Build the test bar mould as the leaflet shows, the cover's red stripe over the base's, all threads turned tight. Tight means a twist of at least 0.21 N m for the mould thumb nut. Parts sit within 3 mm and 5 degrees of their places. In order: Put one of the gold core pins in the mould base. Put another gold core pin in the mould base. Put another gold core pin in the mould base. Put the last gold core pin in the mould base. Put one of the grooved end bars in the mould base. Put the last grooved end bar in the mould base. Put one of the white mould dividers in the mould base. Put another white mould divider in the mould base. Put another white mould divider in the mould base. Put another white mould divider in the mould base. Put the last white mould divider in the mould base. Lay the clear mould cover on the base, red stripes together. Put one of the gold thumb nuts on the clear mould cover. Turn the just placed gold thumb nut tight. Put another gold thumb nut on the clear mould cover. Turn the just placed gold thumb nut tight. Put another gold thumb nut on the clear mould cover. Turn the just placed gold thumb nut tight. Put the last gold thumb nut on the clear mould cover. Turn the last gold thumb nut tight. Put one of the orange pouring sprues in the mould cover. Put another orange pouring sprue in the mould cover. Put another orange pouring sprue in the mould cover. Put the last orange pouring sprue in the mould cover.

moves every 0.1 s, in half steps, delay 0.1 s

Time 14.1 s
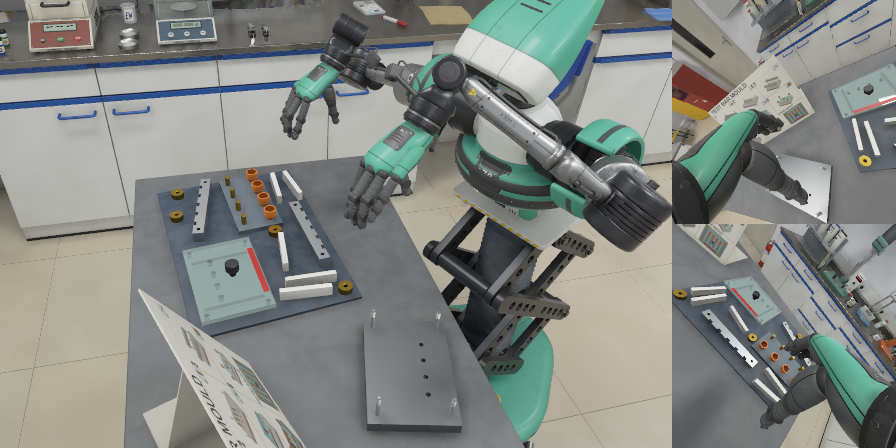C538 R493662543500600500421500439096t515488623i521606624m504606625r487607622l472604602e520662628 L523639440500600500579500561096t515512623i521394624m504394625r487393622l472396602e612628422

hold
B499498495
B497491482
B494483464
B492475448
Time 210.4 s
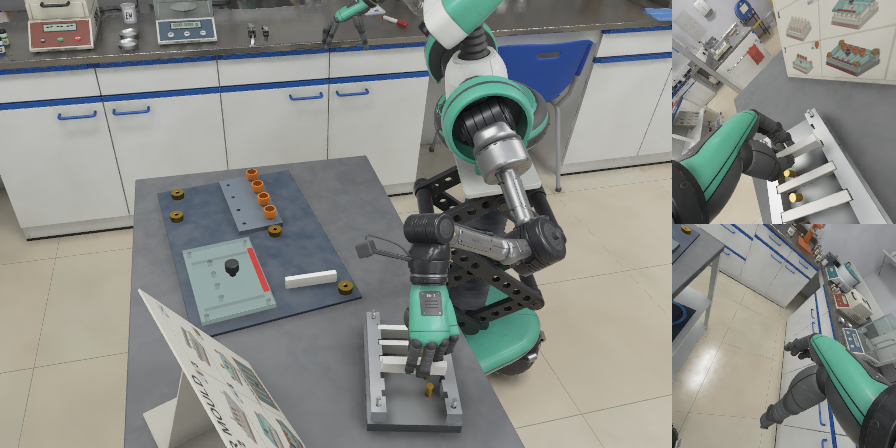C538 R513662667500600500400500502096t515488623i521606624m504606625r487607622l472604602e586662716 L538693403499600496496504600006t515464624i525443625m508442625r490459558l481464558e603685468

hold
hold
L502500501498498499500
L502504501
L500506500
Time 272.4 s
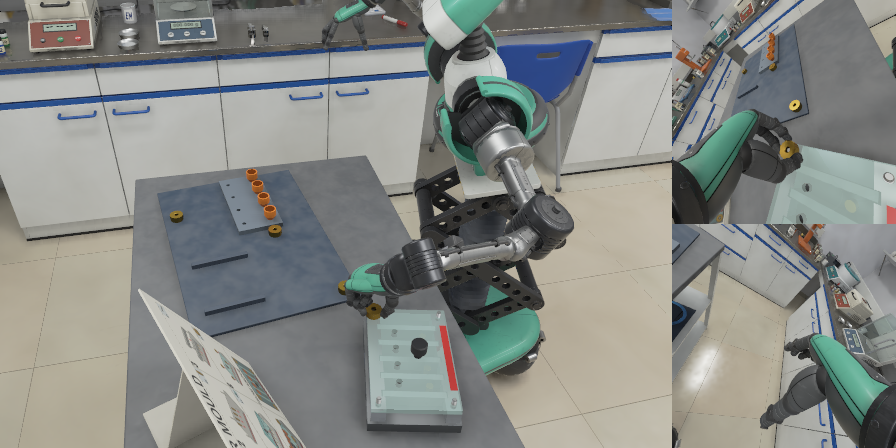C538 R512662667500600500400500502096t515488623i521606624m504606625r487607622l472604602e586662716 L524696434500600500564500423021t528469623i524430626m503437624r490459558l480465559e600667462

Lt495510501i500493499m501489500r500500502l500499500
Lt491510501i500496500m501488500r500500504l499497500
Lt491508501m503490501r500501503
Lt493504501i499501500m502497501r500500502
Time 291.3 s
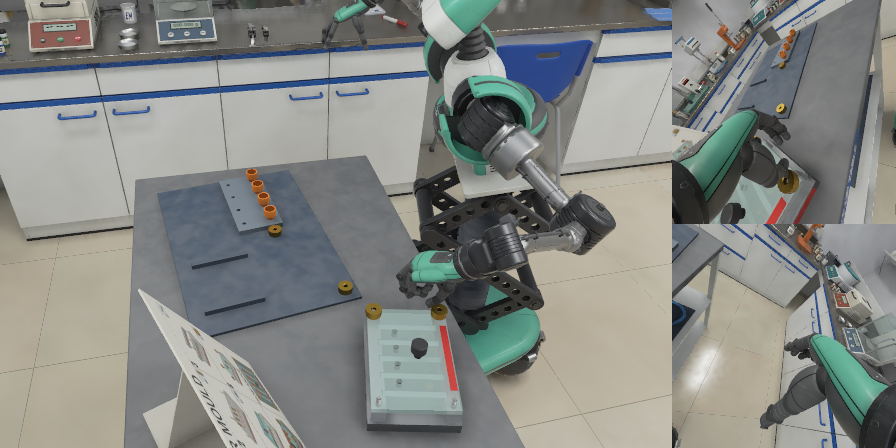C538 R513662668500600499400500502096t515488623i521606624m504606625r487607622l472604602e586662716 L550694441493600504586508449020t511461619i524425625m507425625r490460566l479461560e628677477

L500504459t509514505
L486504466t504523506
L475504476t498530507
L468506488t493534507
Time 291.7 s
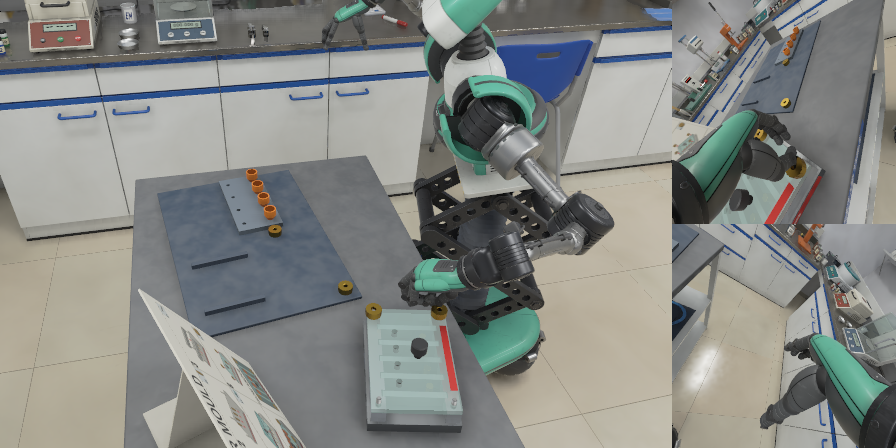C538 R512663668500600499400500502096t515488623i521606624m504606625r487607622l472604602e586662716 L547694436493600505586509450019t526460619i524425625m507425625r490460566l479461560e625675473

L469508506t492536505
L481510529t490534503e505514509
L506512537t489528501
L533510534t493522499
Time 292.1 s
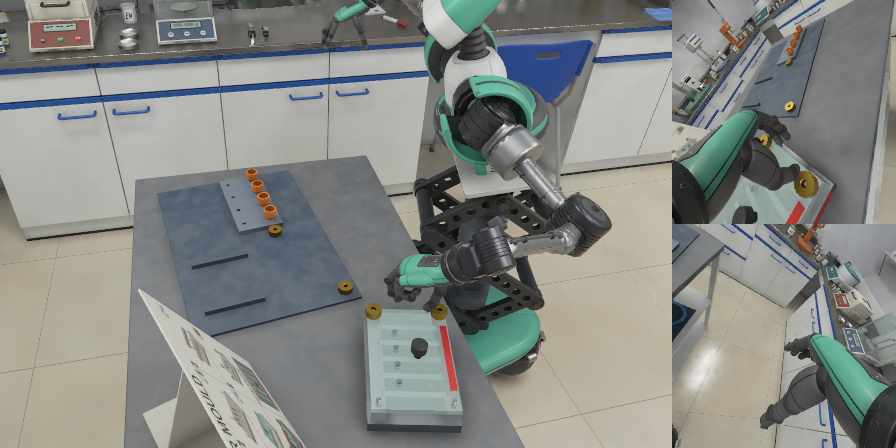C538 R512662667501600500400501502096t515488623i521606624m504606625r487607622l472604602e586662716 L542694441493600504586508450043t512484624i524425625m507425625r490460566l479461560e624676473

L548510514t499518499
L553508488t506519500
L543508466t507524501
L529510454t503527501
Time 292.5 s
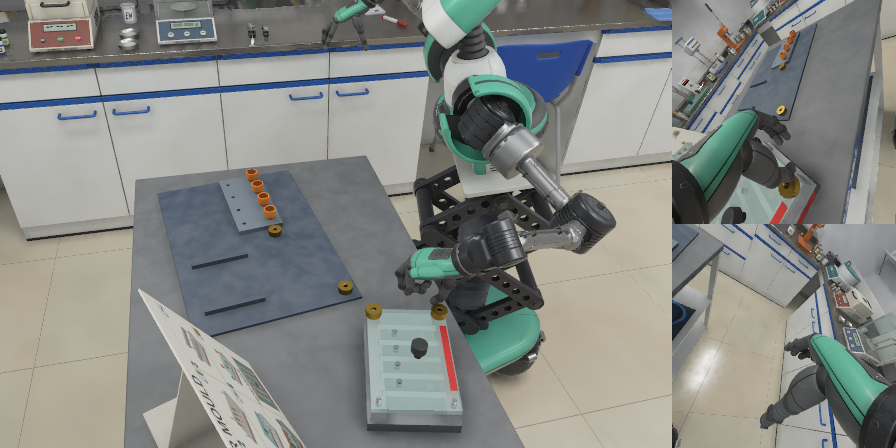C538 R512663668501600499400501502096t515488623i521606624m504606625r487607622l472604602e586662716 L550694442493600504586508449045t518485625i524425625m507425625r490460566l479461560e629677477

L502508455t497517499
L480502470t499491500
L481498479t499482500
L504498476t500483500
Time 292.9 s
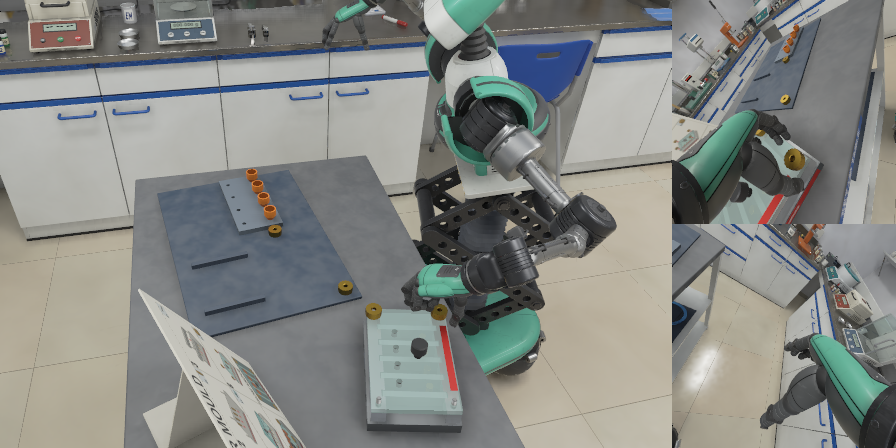C538 R512662667500600500400500502096t515488623i521606624m504606625r487607622l472604602e586662716 L549695434493600505586509450051t515492625i524425625m507425625r490460566l479461560e625675473

L520500478498504499500t500488500
L520502493495512496500t498490500
L514502513493518491500t499496500
L513502521492520488500t500499500e502498501
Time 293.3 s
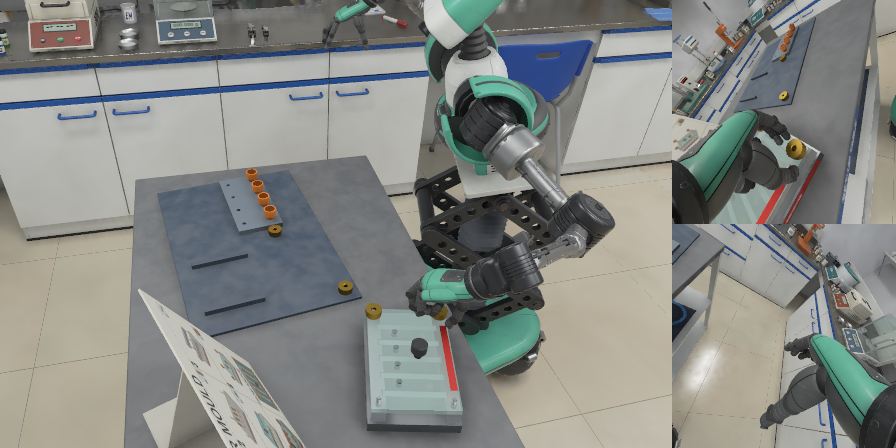C538 R513662667500600500400500502096t515488623i521606624m504606625r487607622l472604602e586662716 L552696432496600503583505444039t515479625i524425625m507425625r490460566l479461560e625673473

L510500517495516491500t500501500
L507500509
hold
L500502500500500500500
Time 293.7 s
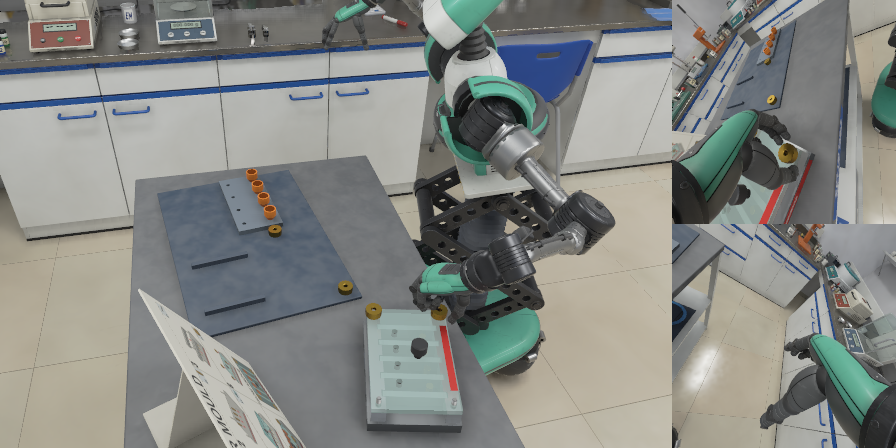C538 R512662667500600500400500502096t515488623i521606624m504606625r487607622l472604602e586662716 L554696435500600501579500438040t515480625i524425625m507425625r490460566l479461560e625673473

L500500500
L498500499
L490498498503492503500m499500500
L479498498506484507500
L472496499507480509500
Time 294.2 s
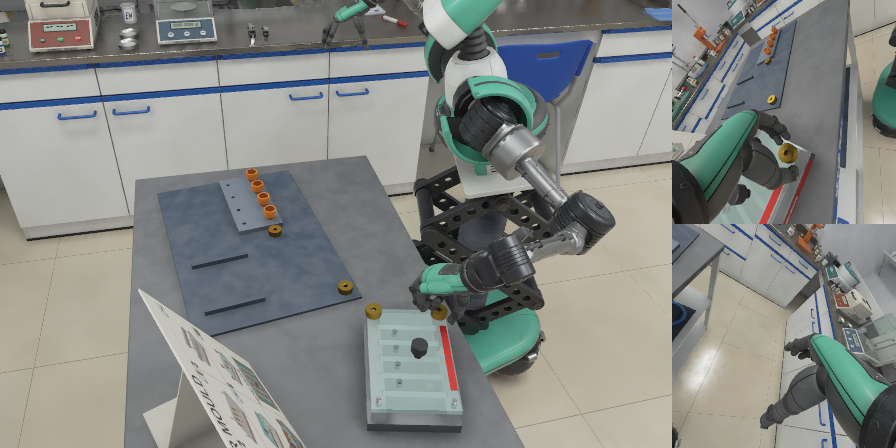C538 R512662667500600500400500502096t515488623i521606624m504606625r487607622l472604602e586662716 L552696435499600502580502441040t515480625i524425625m506426625r490460566l479461560e624674473

L470496500506482511500
L463498504503488508500
L459500511t499494499
L466502529t500491499
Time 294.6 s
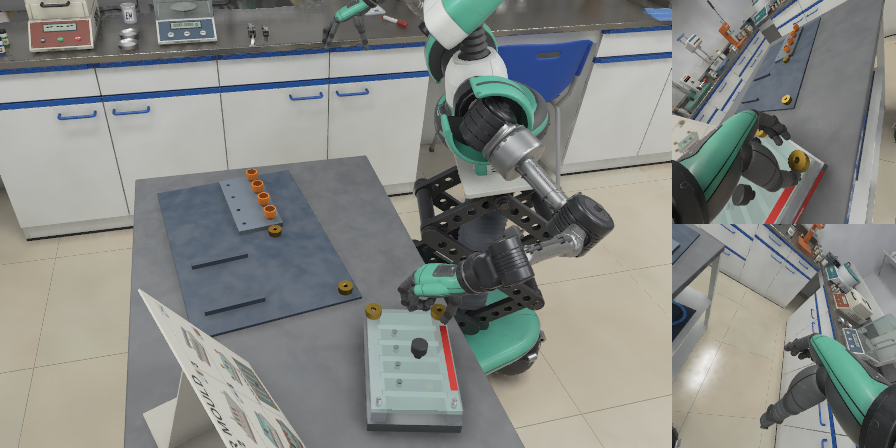C538 R513662667500600500400500502096t515488623i521606624m504606625r487607622l472604602e586662716 L546695435493600505586508450048t513489625i524425625m506426625r490460566l479461560e624674472

L482502547t503489499
L515500546t505490499e525520524
L539500532t507494500
L546498504t503500500
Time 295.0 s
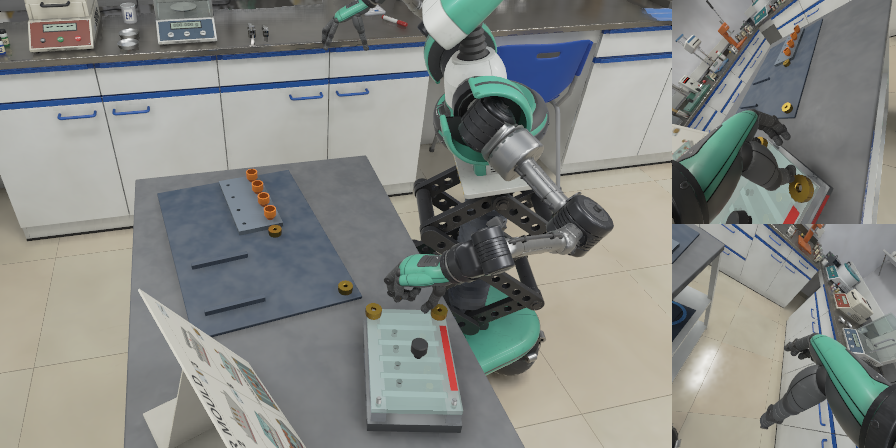C538 R512662667500600500400500502096t515488623i521606624m504606625r487607622l472604602e586662716 L545695442493600504586508449034t514475623i524425625m506426625r490460566l479461560e627677476

L539502480t501504501
L521502466t499507501
L507502459t496510502
L488502462t493510501
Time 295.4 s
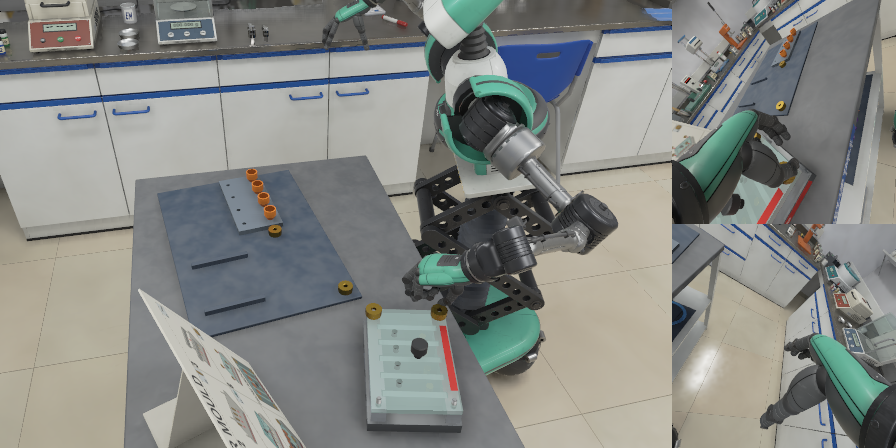C538 R513662668500600500400500502096t515488623i521606624m504606625r487607622l472604602e586662716 L551695439493600505586509450034t523474623i524425625m506426625r490460566l479461560e628676476

L472502468t490509501
L453502482t489503500
L445500501t489496499
L457498529t488489499e489506495
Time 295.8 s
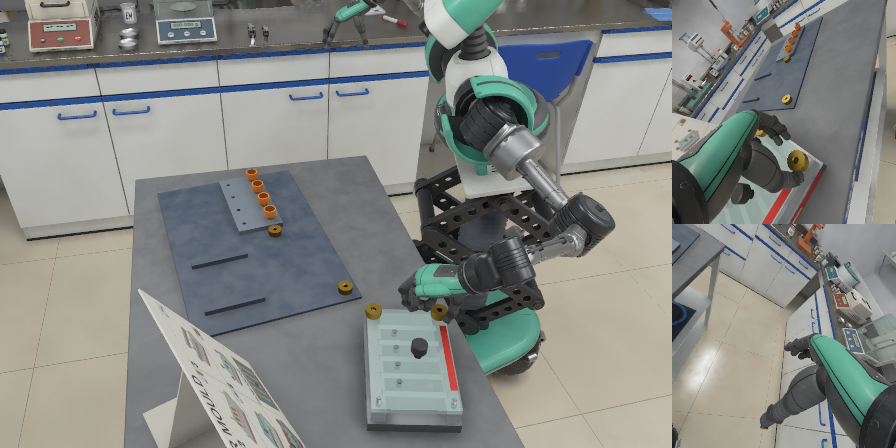C538 R513662667500600500400500501096t515488623i521606624m504606625r487607622l472604602e586662716 L546695434493600505586508450056t522497625i524425625m506426625r490460566l479461560e623674472

L476498551t487479500
L503498554t488469499
L529498543t503467499
L552498516t511477498
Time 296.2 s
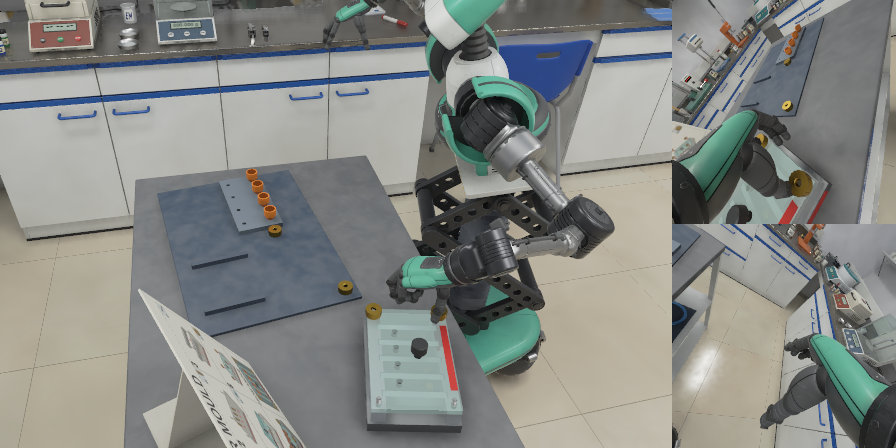C538 R512662667500600500400500502096t515488623i521606624m504606625r487607622l472604602e586662716 L544695442493600504586508449040t499480622i524425625m506426625r490460566l479461560e627677476

L552498485t508492499
L527500462t507500501
L503502453t506508503
L483502458t501516504
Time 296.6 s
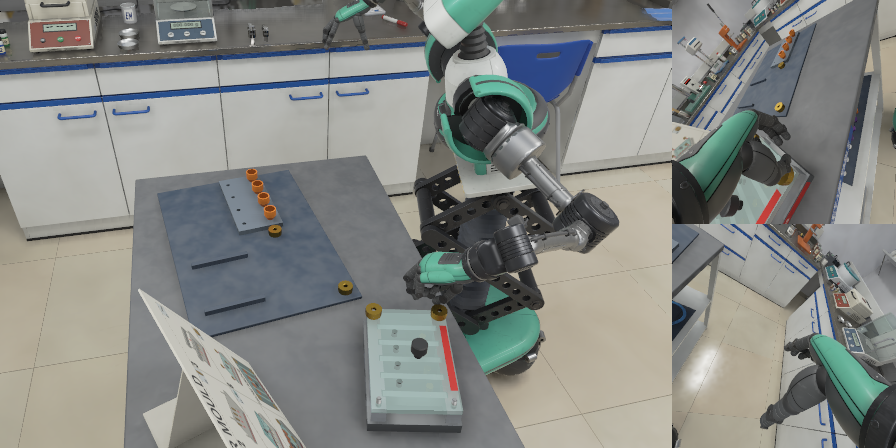C538 R513662668500600500400500502096t515488623i521606624m504606625r487607622l472604602e586662716 L551695440492600505586509449018t519459619i524425625m506426625r490460566l479461560e628676476

L471502466t493523505
L458504476t490527506e466496477
L452504486t485530506
L467506516t483531504
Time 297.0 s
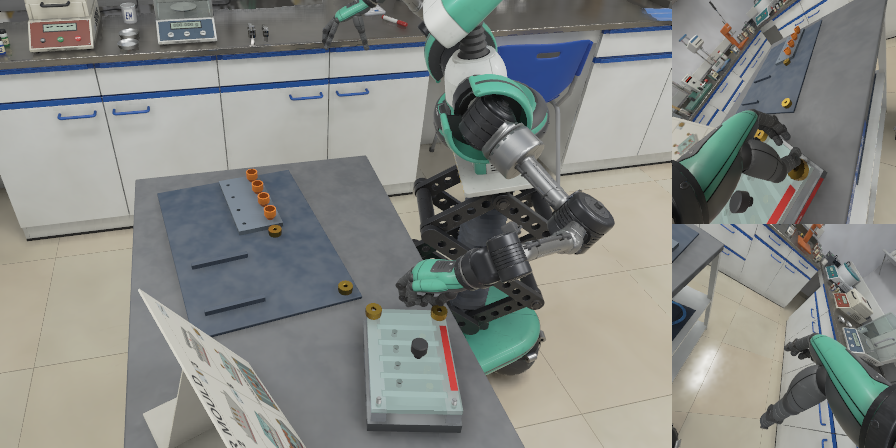C538 R513662668500600499400500502096t515488623i521606624m504606625r487607622l472604602e586662716 L545694436492600505586509450025t526466621i524425625m506426625r490460566l479461560e622675472

L490508544t483526501
L522502551t488516499
L547502538t497510499
L557500509t506506501
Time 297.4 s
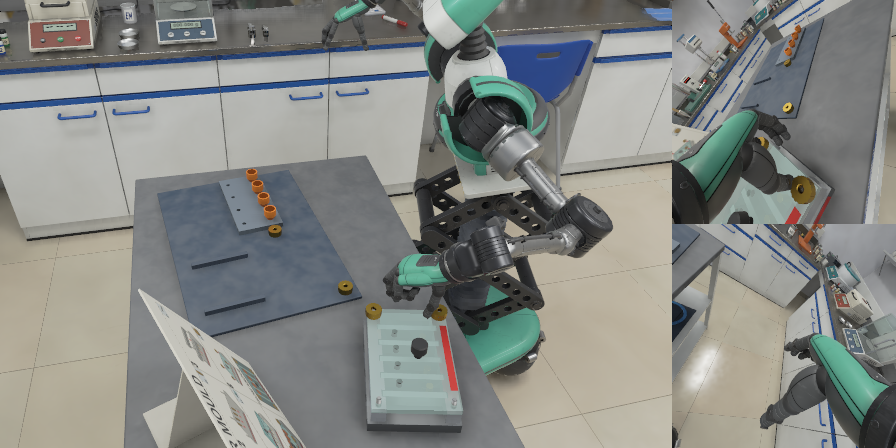C538 R512662667501600500400501502096t515488623i521606624m504606625r487607622l472604602e586662716 L543695442493600504586508449046t495486622i524425625m506426625r490460566l479461560e627676476

L557500483t514510503
L540502463t518516504
L522504455t519525505
L502502460t519534506e477494482
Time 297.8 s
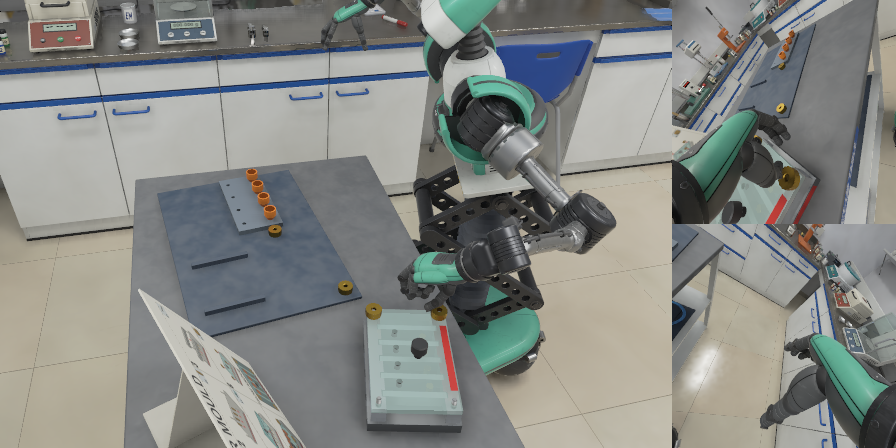C538 R512663668501600500400501502096t515488623i521606624m504606625r487607622l472604602e586662716 L549695440492600504585509448022t500463618i524425625m506426625r490460566l479461560e627675475

L491504470t519537505
L471508487t521530502
L453502504t511503500
L459500530t498486501
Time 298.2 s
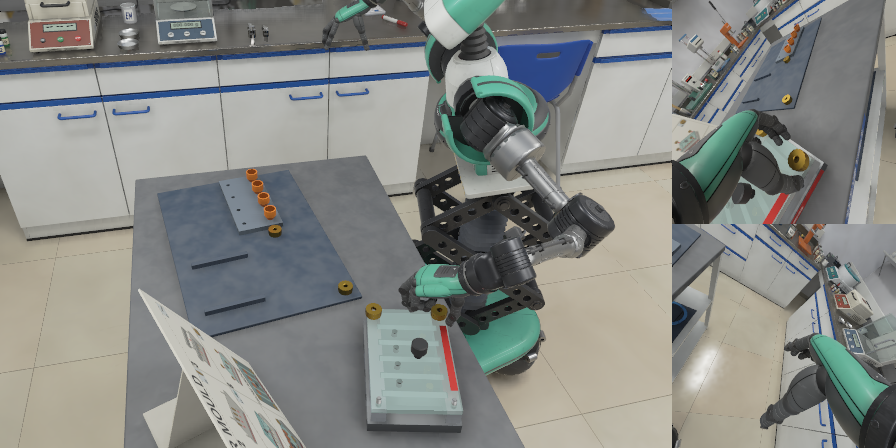C538 R513662667500600500400500501096t515488623i521606624m504606625r487607622l472604602e586662716 L546695434493600505586509450059t521500624i524425625m506426625r490460566l479461560e623674472

L482498551t495478501
L511496555t495469500
L530496546t501462499e534522532
L540496524t512460498
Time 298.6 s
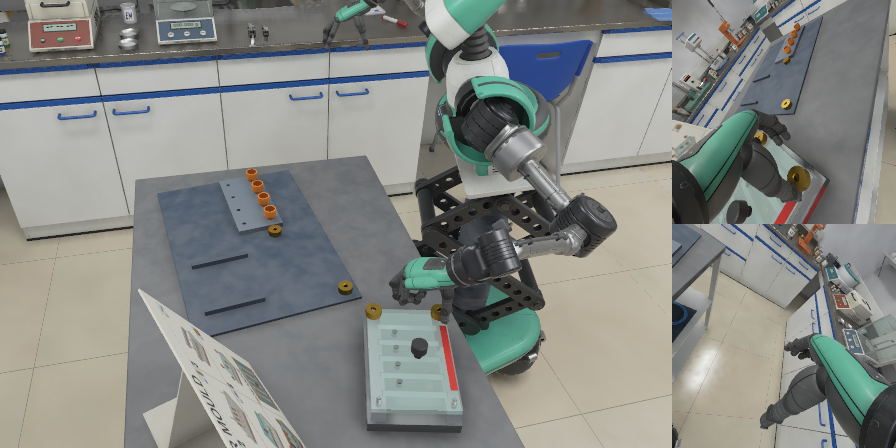C538 R513662666500600500400500501096t515488623i521606624m504606625r487607622l472604602e586662716 L546696439493600504586508450065t504506623i524425625m506426625r490460566l479461560e626675474

L534496502t518459497
L517496477t514461495
L498498460t505478495
L482502460t500492498
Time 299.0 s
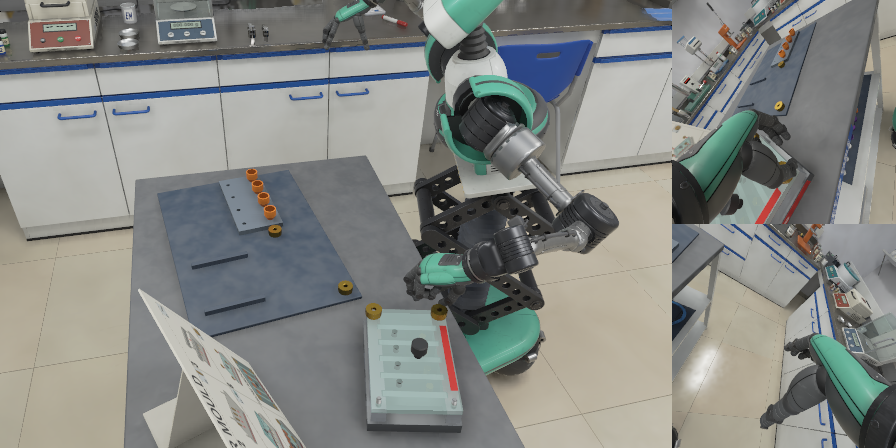C538 R513662668500600499400500502096t515488623i521606624m504606625r487607622l472604602e586662717 L551695440493600505586509450022t522462620i524425625m506426625r490460566l479461560e628676476

L476504466t495503502
L491502466t492513505
L514502467498502499500t489520507
L528504481495508496500t489526508
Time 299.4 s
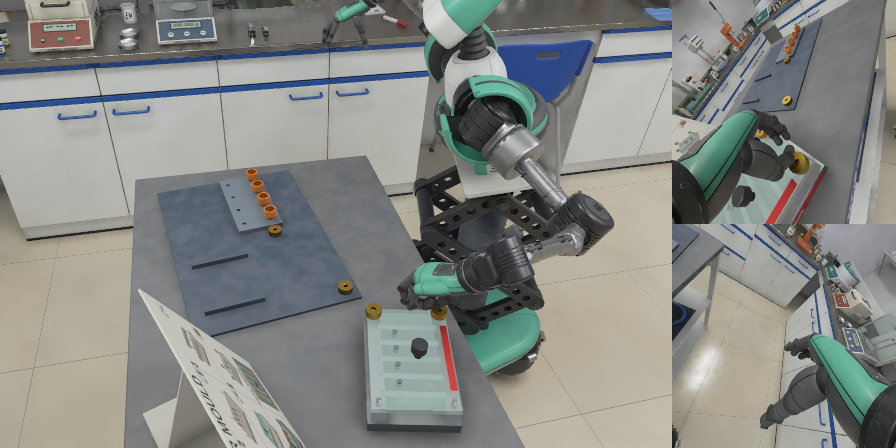C538 R512663668500600500400500502096t515488623i521606624m504606625r487607622l472604602e586662716 L548695434492600505586509450011t522452616i524425625m506426625r490460566l479461560e624674473

L528504501495514491500t492531508
L521506518494520489500t497526504
L513502521493520491500t500510501
L505502513496512494500t503499500
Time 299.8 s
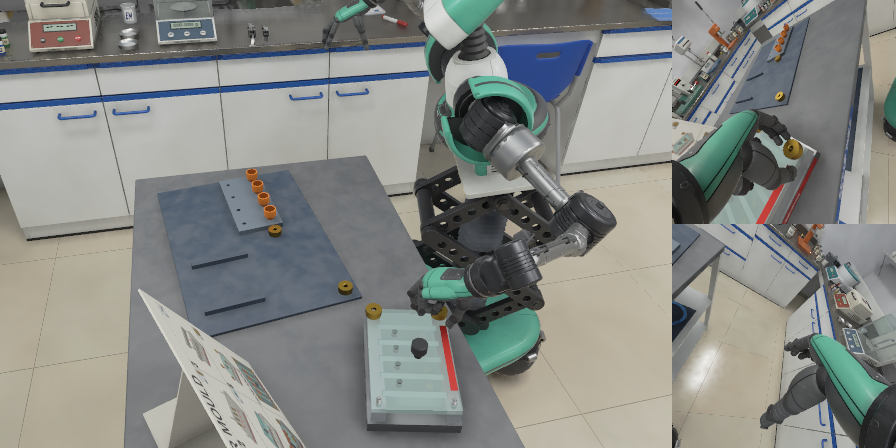C538 R513662667500600500400500502096t515488623i521606624m504606625r487607622l472604602e586662716 L553696434498600502581502441045t511485625i524425625m506426625r490460566l479461560e625672473

L502500505499504497500t504495499
hold
Lt501498500m501500500
hold
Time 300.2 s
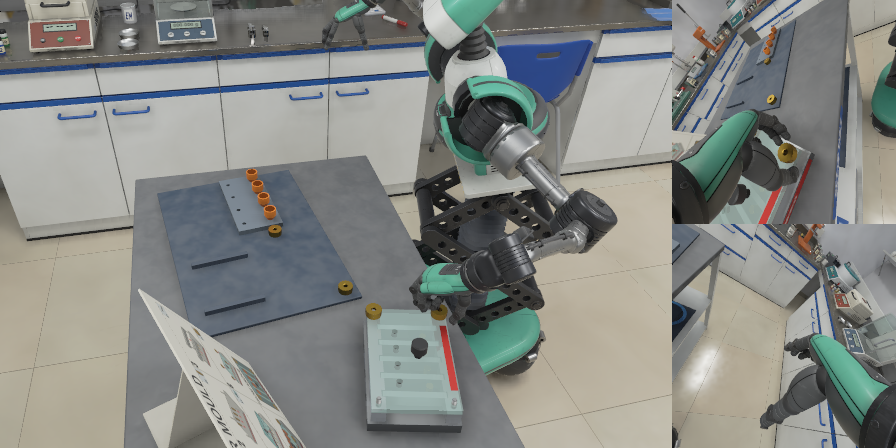C538 R512662667500600500400500502096t515488623i521606624m504606625r487607622l472604602e586662716 L554696435500600500579500438041t515482624i524425625m506426625r490460566l479461560e625672473

L494498499501496503500
L483498499504490506500m500499500e496510500
L475496498505484509500e495516502
L473496497507480509500
